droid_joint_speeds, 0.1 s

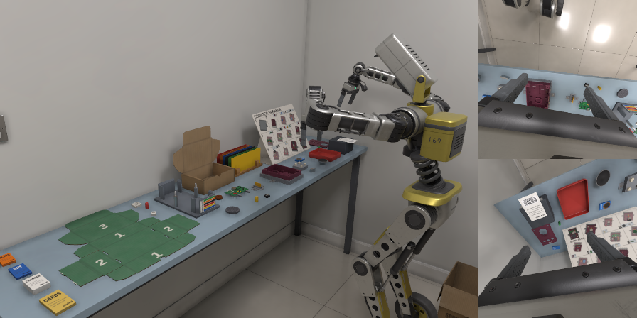R joints 109 48 -92 70 -89 88 -158, 583 -339 312, 32 0 -95, 0 100 0, 110. L joints 108 59 -93 113 -77 97 -125, 392 244 249, 0 0 -100, 0 100 0, 110. Torso joints 391. Base. Camera -580 1655 727, 67 -67 -32, -70 -71 0

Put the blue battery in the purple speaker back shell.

[-0.03, -0.05, -0.01, -0.09, 0.00, -0.01, -0.04, 0.00, -0.02, -0.03, -0.01, -0.06, -0.01, -0.01, -0.03, 0.00, 0.000, 0.063, 0.000, 0.03]
